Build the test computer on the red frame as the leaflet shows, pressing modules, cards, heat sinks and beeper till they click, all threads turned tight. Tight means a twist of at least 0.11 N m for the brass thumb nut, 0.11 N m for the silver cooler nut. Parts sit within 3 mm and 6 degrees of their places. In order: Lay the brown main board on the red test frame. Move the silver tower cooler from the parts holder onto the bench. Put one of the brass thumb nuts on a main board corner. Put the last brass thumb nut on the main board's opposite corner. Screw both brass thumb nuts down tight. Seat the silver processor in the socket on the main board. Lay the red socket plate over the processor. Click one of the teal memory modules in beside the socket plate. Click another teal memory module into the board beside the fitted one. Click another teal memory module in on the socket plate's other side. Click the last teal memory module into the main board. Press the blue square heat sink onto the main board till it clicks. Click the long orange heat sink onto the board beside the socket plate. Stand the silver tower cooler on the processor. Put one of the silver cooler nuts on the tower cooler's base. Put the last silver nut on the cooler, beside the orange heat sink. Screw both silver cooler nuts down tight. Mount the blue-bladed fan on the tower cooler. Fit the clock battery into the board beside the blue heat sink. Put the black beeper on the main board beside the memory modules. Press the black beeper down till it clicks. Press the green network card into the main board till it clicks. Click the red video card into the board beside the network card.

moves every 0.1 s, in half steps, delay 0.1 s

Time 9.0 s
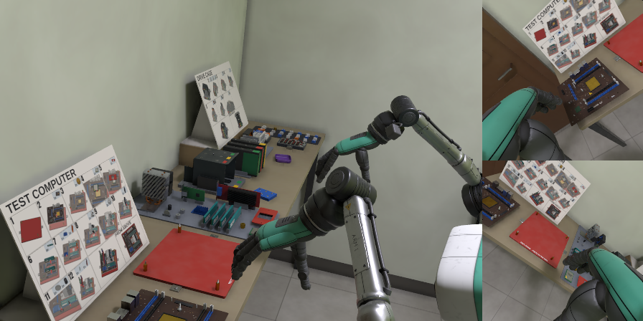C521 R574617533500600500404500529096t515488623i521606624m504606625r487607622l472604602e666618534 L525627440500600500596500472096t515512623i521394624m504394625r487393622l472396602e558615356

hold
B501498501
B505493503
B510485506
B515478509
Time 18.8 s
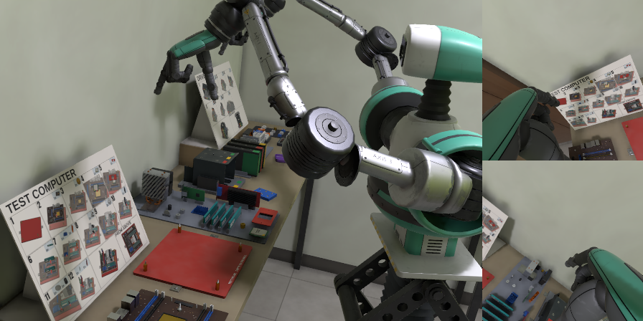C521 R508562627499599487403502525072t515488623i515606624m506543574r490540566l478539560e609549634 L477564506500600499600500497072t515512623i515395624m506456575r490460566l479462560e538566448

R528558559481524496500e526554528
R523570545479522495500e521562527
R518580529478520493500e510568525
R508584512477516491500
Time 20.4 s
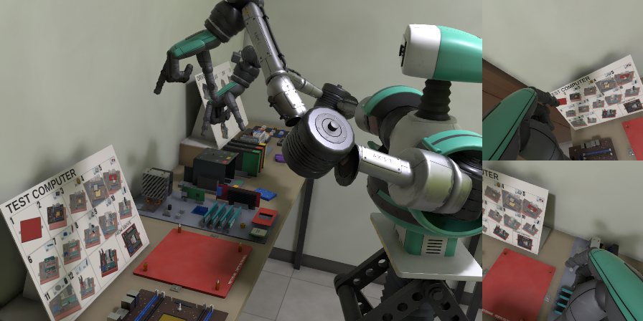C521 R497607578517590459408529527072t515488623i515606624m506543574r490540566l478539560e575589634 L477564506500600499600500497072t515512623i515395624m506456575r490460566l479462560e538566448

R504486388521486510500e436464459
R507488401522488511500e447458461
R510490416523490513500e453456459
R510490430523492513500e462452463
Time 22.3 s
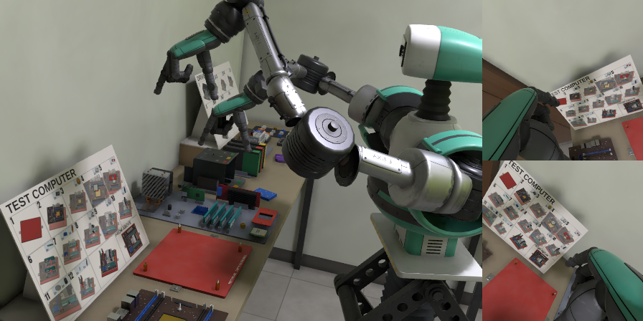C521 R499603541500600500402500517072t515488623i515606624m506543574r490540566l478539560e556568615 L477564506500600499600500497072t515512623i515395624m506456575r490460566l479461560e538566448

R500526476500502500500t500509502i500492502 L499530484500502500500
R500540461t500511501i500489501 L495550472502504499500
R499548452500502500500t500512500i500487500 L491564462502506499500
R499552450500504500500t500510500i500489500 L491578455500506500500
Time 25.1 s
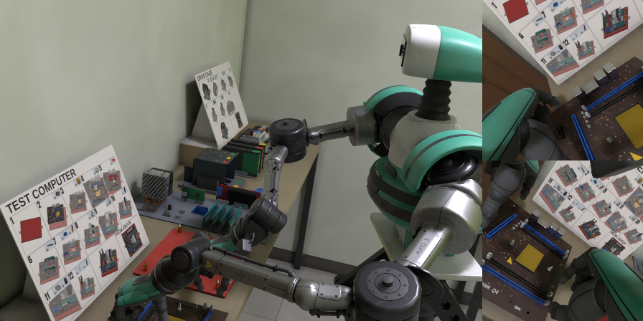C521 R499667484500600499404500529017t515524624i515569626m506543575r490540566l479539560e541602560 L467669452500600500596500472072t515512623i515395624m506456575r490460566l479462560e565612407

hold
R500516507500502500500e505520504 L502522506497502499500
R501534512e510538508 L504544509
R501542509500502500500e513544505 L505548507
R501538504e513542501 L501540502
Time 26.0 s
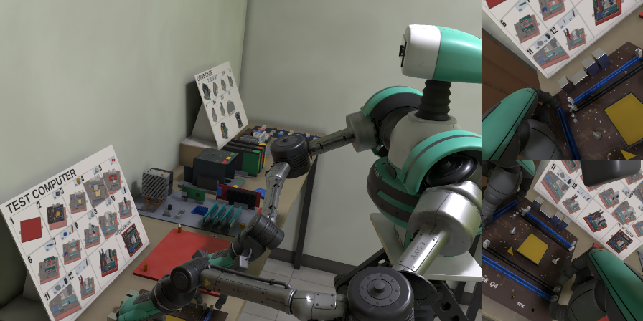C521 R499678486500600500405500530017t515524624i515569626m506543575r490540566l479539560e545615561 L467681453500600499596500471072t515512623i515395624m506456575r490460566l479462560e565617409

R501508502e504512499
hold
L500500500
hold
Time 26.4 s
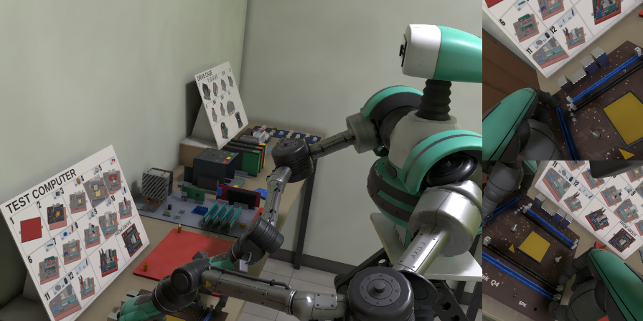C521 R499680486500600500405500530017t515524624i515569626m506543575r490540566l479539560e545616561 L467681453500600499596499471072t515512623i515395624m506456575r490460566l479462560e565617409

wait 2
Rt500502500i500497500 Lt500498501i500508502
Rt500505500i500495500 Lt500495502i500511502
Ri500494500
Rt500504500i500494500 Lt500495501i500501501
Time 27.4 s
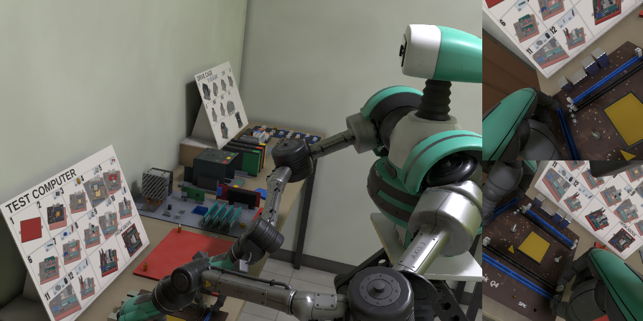C521 R499680486500600500405500530009t515529624i515563625m506543574r490540566l479539559e545616561 L467681453500600499596500471062t515507624i515403626m506456574r490460566l479461560e564617410

Rt502522492i504477491m500500497r500500497l501500497 Lt500474503i501525501l501500497
Rt502523492m500500497r500500497l501501497 Lt501473503i501522501m500500497r500500497l501500497
Rm500500497r500500497 Li501522500m500500497r500500497l501499497
Rm500500497r500500497l500500498 Lm500500497
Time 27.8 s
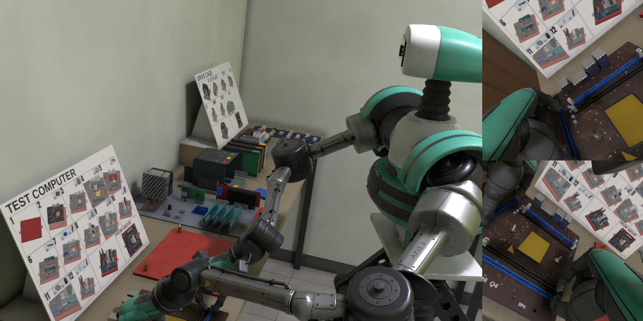C521 R499680486500600500405500530008t515530624i515561625m507544570r490540562l479540555e545616561 L467681453501600499596499471060t515505625i515404626m506456570r490460562l479461556e564617410

Rm500500497r500500497l500500498 L500500500500502500500m500500497r500500497l500500498
Li501524501m500500497l500500498
Rm500500497r500501497l500501498 Lm500500497r500499497l500500498
hold
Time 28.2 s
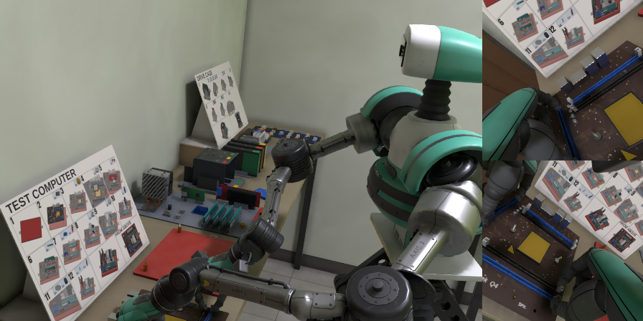C521 R499680486500600500405500530008t515530624i515561625m507544566r490540558l479540553e545616561 L467681453501600499595498470060t516505625i515404626m506456566r490460558l479460553e564617410

R500492500m500500497l500501498 L501492502m500500497r500499498l500499498
R500482500r500501499 L501484502
R501470502 L499470503
R502462506m500501499r499501499l500501499 L501460509t500476502m500499499r499499499l500499499
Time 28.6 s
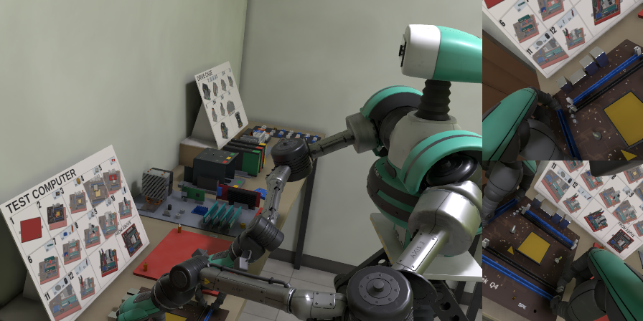C521 R499676487500600500405500530008t515530624i515561625m507544564r490541557l478541551e545615562 L467678453501600499596498470060t516505625i515404626m506456564r490459557l478459551e564616409

R505462533 L505460533
R511470563 L510468564
R514484585r500502499e498492586 L513482586r500498499
R514494592e504492591 L514492592
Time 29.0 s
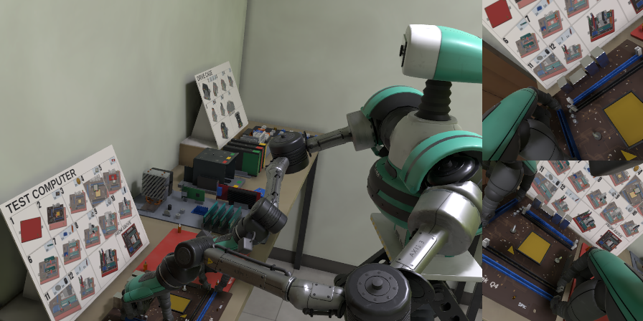C521 R501670500500600499405500530008t515530624i515561625m507545563r490543556l478542551e544613574 L469673467501600499596499470060t515505625i515404626m506455563r490457556l478459551e562616411

R514498595e510494593 L514496595
R514500595e517494592 L515496594
R515500594e523490591 L514496592
R515498594e530488586 L515496594
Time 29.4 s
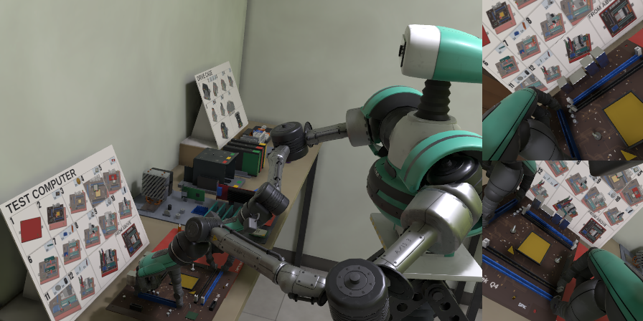C521 R504670518500600499405500530008t515530624i515561625m507545563r490543556l478542551e547612594 L472672485501600499596499470060t515505625i515404626m506455563r490457555l478459551e556619420

R515500594e536486584 L515498594
R514500595e540484584 L515498594
R515500594e546482582 L515498594
R514498592e551478579 L515498594
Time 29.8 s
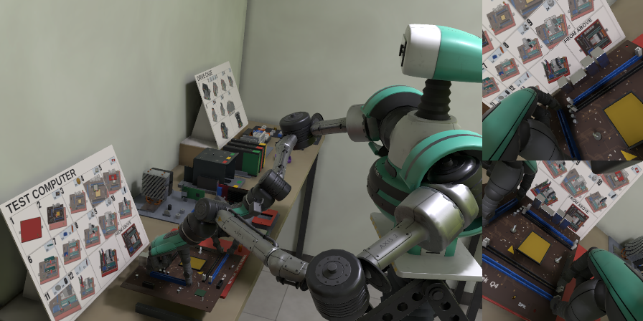C521 R507671541500600499405500530008t515530624i515561625m507545563r490543556l478542551e556609613 L475673508501600499596499470060t515505625i515404626m506455563r490457555l478459551e551623432

R514496592 L514496592
R514498592 L516498591
R514500588 L515498586
R511500577 L514498578e486498558
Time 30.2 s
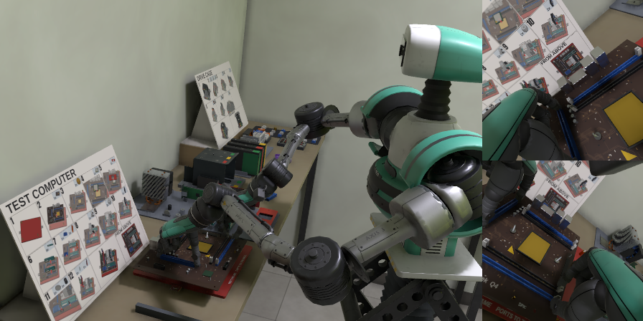C521 R510671561500600500405500530008t515530624i515561625m507545563r490543556l478542551e570604627 L478673527501600499596499470060t515505625i515404626m506455563r490457555l478459551e547624447

R509506556 L511504558
R506510537 L507508539
R502512518 L505512518501500502500
R501512504 L502512503
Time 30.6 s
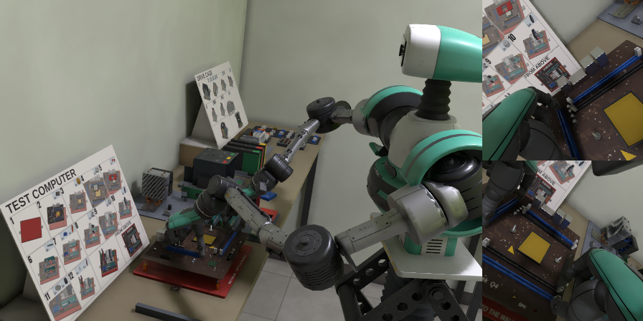C521 R511673568500600500405500530008t515530624i515561625m507545563r490543556l478542551e577602632 L479675534501600498596499471060t515505625i515404626m506455563r490457555l478459551e546624454

R502508499 L502508499
hold
hold
hold
hold
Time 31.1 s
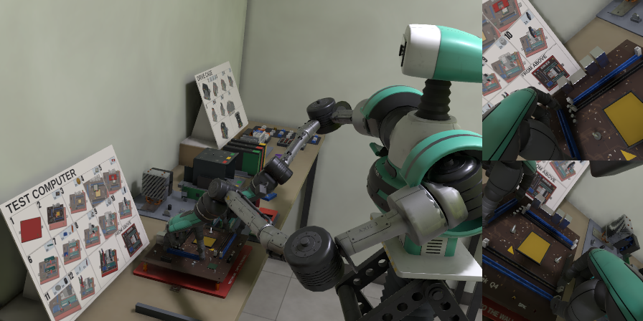C521 R511674568500600500405500530008t515530624i515561625m507545563r490543556l478542551e577602632 L479676534501600499596499471060t515505625i515404626m506455563r490457555l478459551e547625454

R500500500 L500498500
R497502499497500499500 L498498501498500501500
R496504501496500498500 L497500502497500499500
R497504502 L497502502497500499500
R500506500t504523492i504479492 L500504500
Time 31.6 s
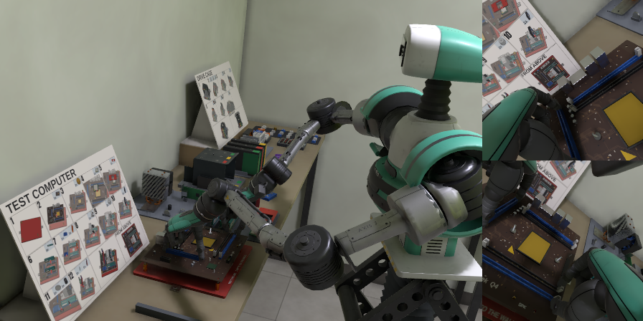C521 R511675568501600498405502530008t515530624i515561625m507545563r490543556l478542551e577603632 L479677534502600497596498471060t515505625i515404626m506455563r490457555l478459551e546624456

R502508499 L502506499
R502508499 L502508499
R499508498 L500508500
R499508498 L501508502
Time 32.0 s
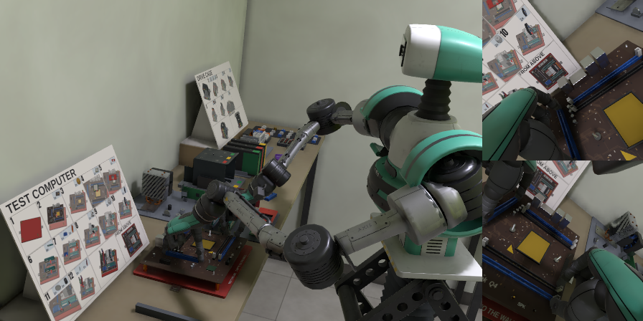C521 R511677568501600498405502530008t516530624i517561625m507545563r490543556l478542551e576603632 L478679534501600497596498471060t515505625i515404626m506455563r490457555l478459551e547625456

hold
R502502499
hold
hold
R500498500
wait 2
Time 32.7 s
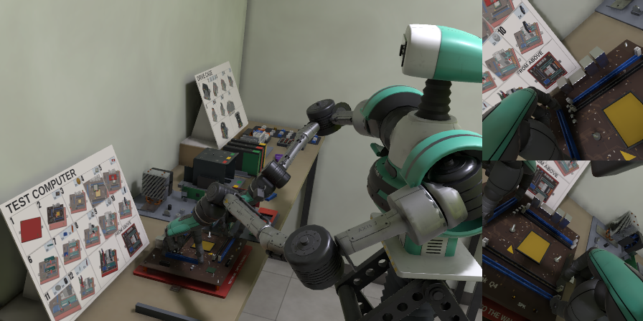C521 R511678568501600498405502530008t516530624i517561625m507545563r490543556l478542551e577604632 L478679534501600497596498471061t515506625i514405626m506455563r490457555l478459551e547625456

hold
R500498500
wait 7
Rt503520493i501482493 L501502502t501479502i501520501
R500500500t501508498i500492498 Lt500491501i500508501
R500502500t500499500i501500500 Lt500500501i500499500
Rt500499500i501501500 Lt500501500i500499500
R502502499t500499500i501502500 Lt500501500i500499500
Rt500498500i500502500 Lt501501500i501499500
Rt501496500i501505500m500500501 Lt501503499i501496499m500500501
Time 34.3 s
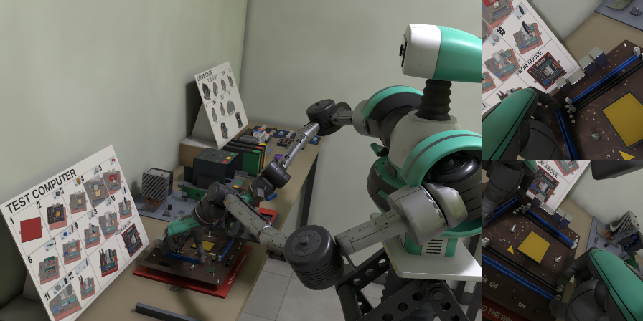C521 R511678568501600498405502530012t515527624i517564626m507545563r490543555l478542551e576604632 L479680535501600497596498471065t514508624i514401625m506455563r490457555l478459551e547625456

R500500500t500496500i499505500m500499505r500499502l500499501 Lt501504499i501493498m500501505r500501502l500501501
Rt500498500m500500506r500498506l501498505 Li501493498m500500506r500502506l500502505
R500500500t499500500m500500506r500498504l500498504 Lm500500506r500502504l500501504
Ri499500500m499500506r500498506l501498506 Li500499500m500500506r500502506l501501506
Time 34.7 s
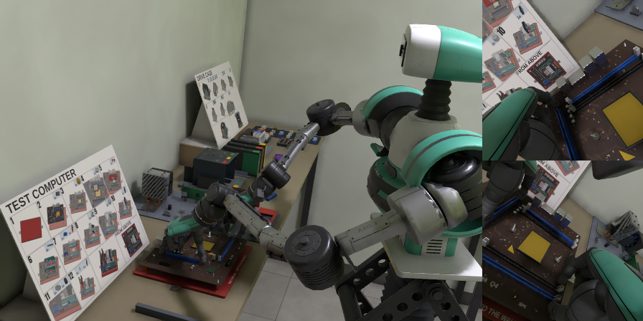C521 R511678568501600498405502530018t516524624i516569626m507544569r490541560l478540554e576604632 L479680534501600497596498471072t515512623i515394623m506456569r490459560l478460554e547625456

Ri499500500r500499505 Lm500501505r500501505
Rr500499505l501500504 Ll501501504
Rm500500502r500500502l500500502 Lr500500502
Rr500500501 Lr500500502l500500501
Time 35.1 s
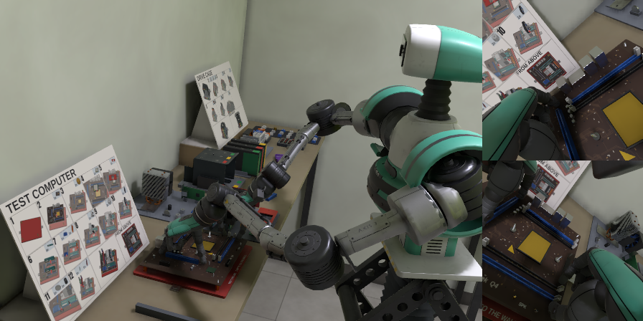C521 R511678568501600498405502530017t515524624i515569626m506544574r490540566l478539559e576604632 L479680534501600497596498471072t515512623i515394624m506457574r490460566l478461559e547625456

Lr500500501
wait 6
R500498500 L500498500
R500492500 L500492500
R500484500 L500484500
R500474500 L500474500
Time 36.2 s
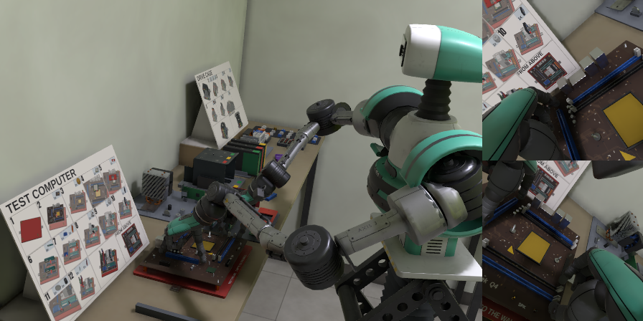C521 R511676568501600498405502530017t515524624i515569626m506544574r490540566l478539559e577603632 L479677534501600497596498471072t515512623i515394624m506457574r490460566l478461559e547625456

R500468500 L500468500
R500476500 L502474499
R500490500
R502498499 L499498498
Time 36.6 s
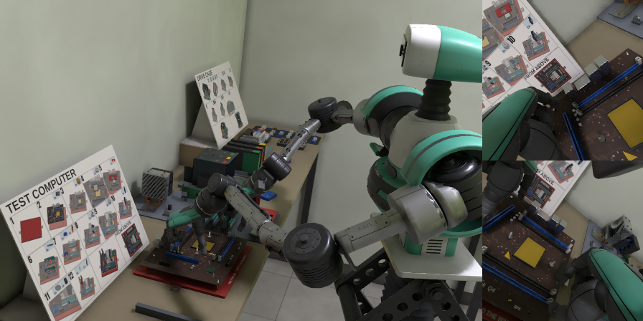C521 R511672568501600498405502530017t515524624i515569626m506544574r490540566l478539559e577602633 L479673534501600497596498471072t515512623i515394624m506457574r490460566l478461559e546624455

hold
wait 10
R500498500 L500498500
Re499502503 Le496504498
R500498500e501506504 Le493510497
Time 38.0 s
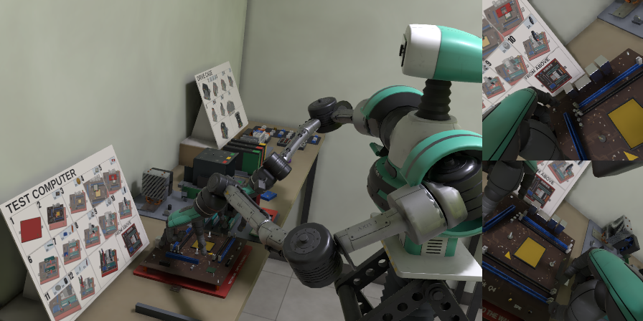C521 R511672568501600498405502530017t515524624i515569626m506544574r490540566l478539559e577602633 L479673534501600497596498471072t515512623i515394624m506457574r490460566l478461559e546624455

R500498500e502514506 Le492516496
Re502516506 L500496500e489518495
R501498502500500500500e500520507 L500496500e488524496
Re500524507 Le485528496
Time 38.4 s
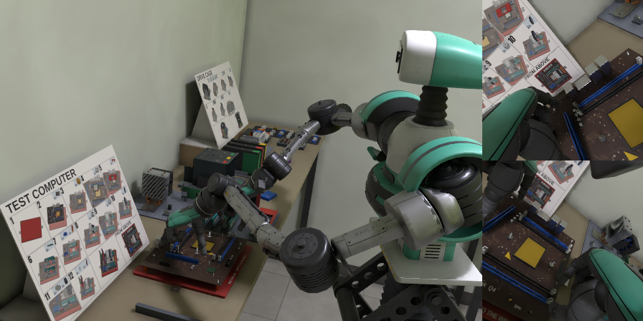C521 R511672568501600498405502530017t515524624i515569626m506544574r490540566l478539559e577605634 L479673534501600497596498471072t515512623i515394624m506457574r490460566l478461559e544628454

Re498526508 Le485530496
Re497528507 L500496500e482530495
Re497530507 Le482532495
Re496532508 Le482534498
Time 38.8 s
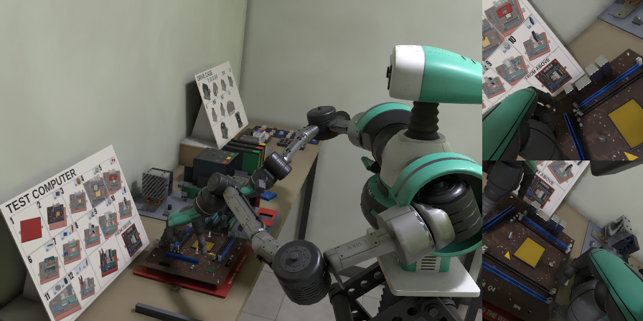C521 R511672568501600498405502530017t515524624i515569626m506544574r490540566l478539559e577612636 L479673534501600497596498471072t515512623i515394624m506457574r490460566l478461559e540635453

Re495532506 Le482534498
Re495532506 Le480532499
Re493532505 Le480532499
R502500499e493530505 L500498500e481532501
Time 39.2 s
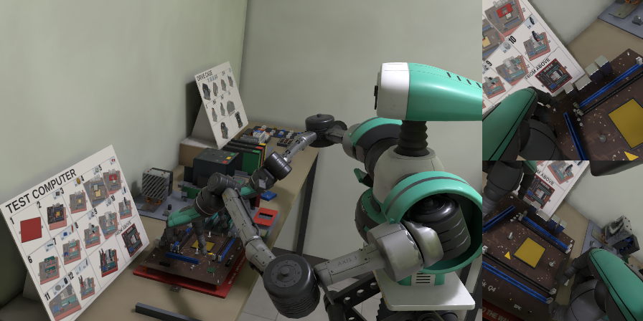C521 R511672568501600497405501530017t515524624i515569626m506544574r490540566l478539559e576619637 L478673534501600497596499471072t515512623i515394624m506457574r490460566l478461559e536642452

Re493528505 Le482530502
R500500500e492524503 L500500500e484526501
Re494522502 Le487522502
Re494518502 L502500499e489516502
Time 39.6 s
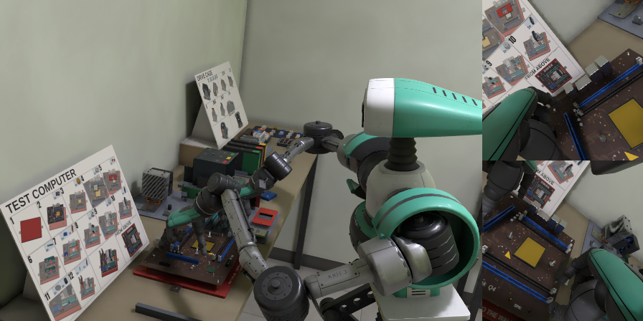C521 R511672568501600498405501530017t515524624i515569626m506544574r490540566l478539559e574624638 L478673534501600497596499471072t515512623i515394624m506457574r490460566l478461559e533648453

R500502500 Le492512503
L500502500
L500502500
hold
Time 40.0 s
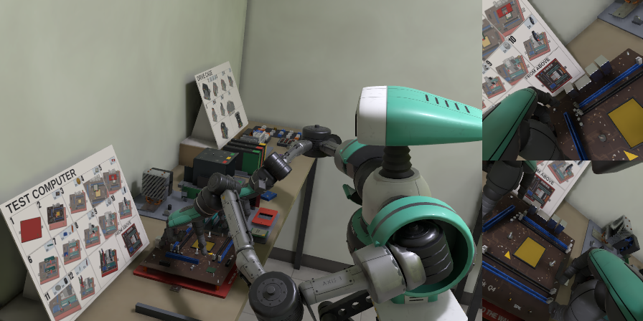C521 R510672568501600498405501530017t515524624i515569626m506544574r490540566l478539559e574626638 L478673534501600497596498471072t515512623i515394624m506457574r490460566l478461559e532650453

hold
hold
hold
R491496508503492501500t500496500i500504500 L494496485500508500500t500497501i500509502
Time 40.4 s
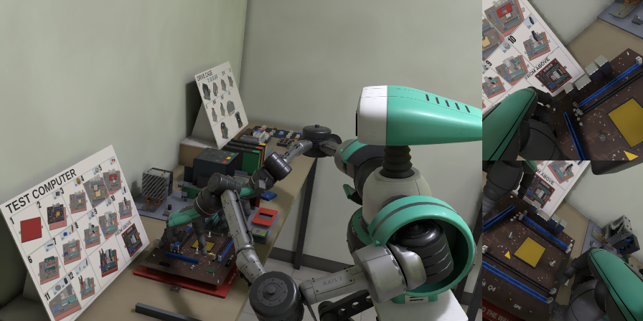C521 R510672568501600498404502529017t515524624i515569626m506544574r490540566l478539559e574626638 L479673534501600497595498470071t515512623i515395624m506457574r490460566l478461559e532650453

R479492519504482502500t500491500i500509500 L489492469500516500500t500491501i500514502
R462486533506472505500t500491500i500509500 L486488459500520500500t500489501i500516497
R450482544510464508500 L487488456502520499500t500488500i500512493
R440478553513456508500t500497500 L487488456502520499500t500490497i500511486
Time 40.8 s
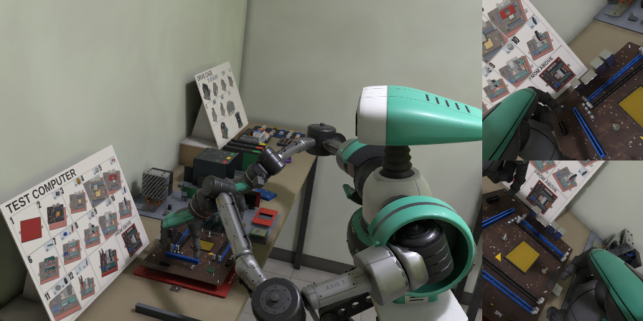C521 R501669576497600504400497507031t515515624i515579626m506544575r490540566l478539559e580624640 L476671525501600497590498457048t515498624i515415620m506457574r490460566l478461559e533650445

R431476559513450508500 L487488456500522500500t500490490i501511486
R429476563511446509500 L487488456500522500500t501488483i502510490
R429474563512446511500 L488488455502522499500t501491486i502509496
R429474563512448511500 L490488454502522499500t501490491i501506499
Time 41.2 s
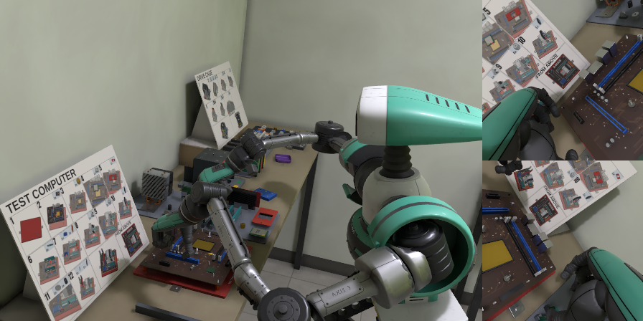C521 R488664588490599510404493472032t515514624i515579626m506544575r490540566l478539559e584622641 L473668517500600497583498444028t517485609i517427608m506457574r490460566l478461559e535649437

R429474563512448511500 L491486455500522500500t500490497i500505500
R429474566512448511500 L494488456500522500500t500489499i500505500
R429474566514446510500 L496486455500522500500t500496500i500501500
R430476565515446511500 L498488455502522499500t500500499i501504498m500500499r500500499l500500499
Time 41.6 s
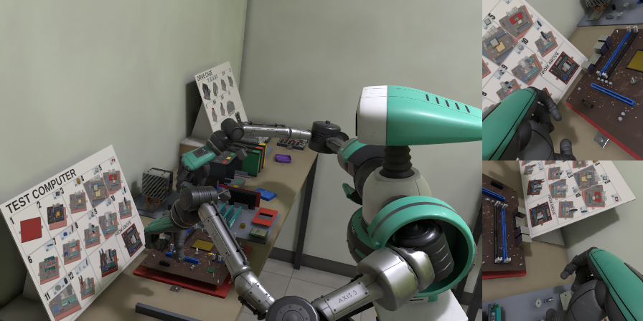C521 R470658604477597513427492433032t515514624i515579626m506544575r490540566l478539559e578623640 L472665506500600497571498430015t517474607i517432608m506457574r490460566l478461559e537647430

R430476565515448511500 L500488454502522499500t500502500i500502500m500500501r500500501l501500500
R429476566514448510500 L503488454502522499500t500498500m500500501r500500501e510488469
R430476565514448510500e411492452 L506486455500522500500t501496500l500500501
R439480556514454510500 L507486457500522500500t500499500i500501500
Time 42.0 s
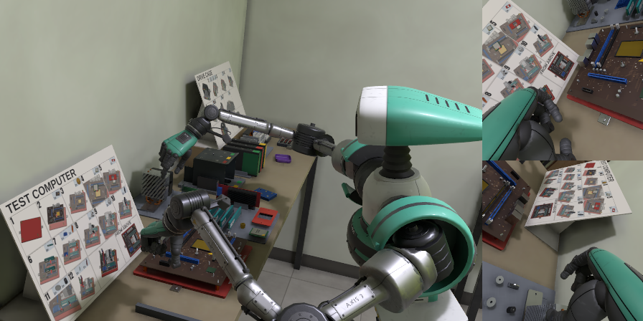C521 R454653617466593510458495409032t515514624i515579626m506544575r490540566l478539559e562623632 L472662496499600498558499419012t517473606i517434608m506457574r490460567l479461560e540645423

R451486548511462509500 L510486457501522497500t501495498i501506497m500500498r500500498l500500499
R467504533508476504500 L511488456501522497500t500501500i500501500m500499500r500500499l501500500
R482518520507488503500 L514486457500522500500t501496499i501504499m500500499r500500498l500500499
R493516512 L517488457500522500500t500500501i499497501m500500501r500500501l500500501
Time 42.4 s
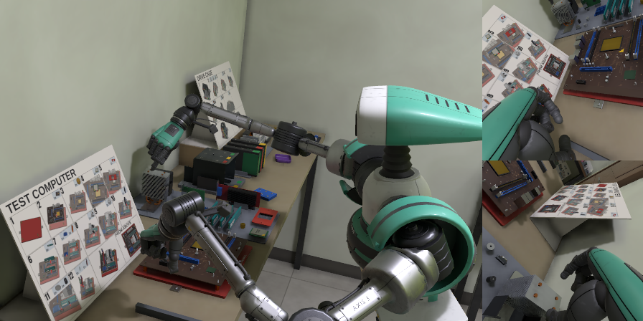C521 R448654623461592508474498403032t515514624i515579626m506544575r490540566l478539559e548620621 L475660487500600498544499410008t518471606i518438607m506457573r490460565l479461559e543644418

L517486457502522499500m500500501
R501500502500500500500 L518486456501522497500r500500501
L520486458499522498500
L521488459500520500500
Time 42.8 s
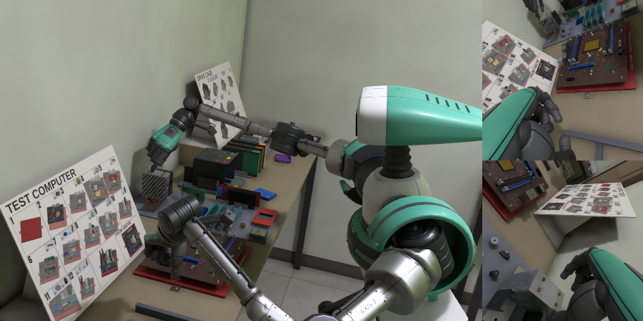C521 R448655623461592508474498403032t515514624i515579626m506544575r490540566l478539559e548621620 L479657477500600499528499404010t517471606i517435607m506457574r490460566l479461560e546643414

L521488459500520500500
L522488461501520497500
L518488466501518497500
L510494479
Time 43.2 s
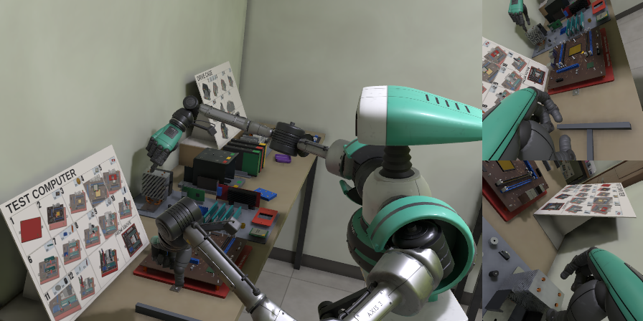C521 R448654623461592508474498403032t515514624i515579626m506544575r490540566l478539559e548621620 L483654470500600499515499401010t517471606i517435607m506457574r490460566l479461560e548642411

L503498493500504500500
hold
hold
R501512502501496502500
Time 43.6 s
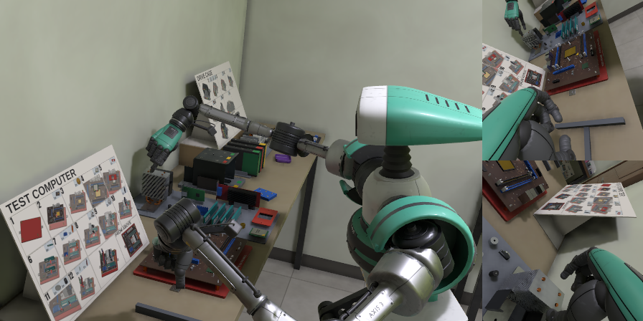C521 R448655623461592508474498403032t515514624i515579626m506544575r490540566l478539559e548621620 L483654469500600499514499401010t517471606i517435607m506457574r490460566l479461560e549642410

R501526502501494502500
R501530502
R501524502
R501518502
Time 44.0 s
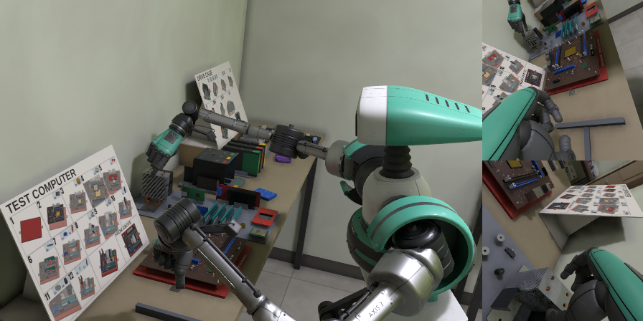C521 R448660624460592508477498403032t515514624i515579626m506544575r490540566l478539559e548623620 L483654469500600499515499401010t517471606i517435607m506457574r490460566l479461560e549642410

R500512500
hold
R500502500
hold
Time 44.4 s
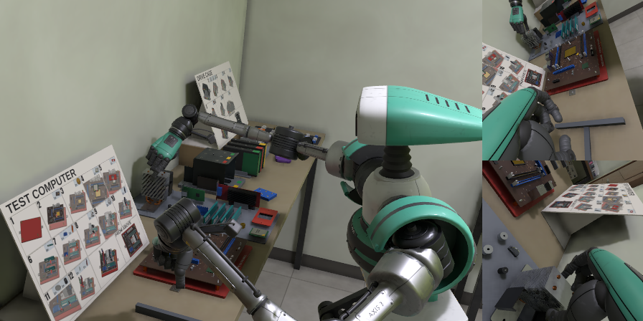C521 R448662624460591508477498403032t515514624i515579626m506544575r490540566l478539559e548624620 L483654469500600499515499401010t517471606i517435607m506457574r490460566l479461560e549642410

hold
Rt500504500i500497500
Rt500506500i500495500
Ri500495500
Rt500504500i500494500
Rt500504500i500494500
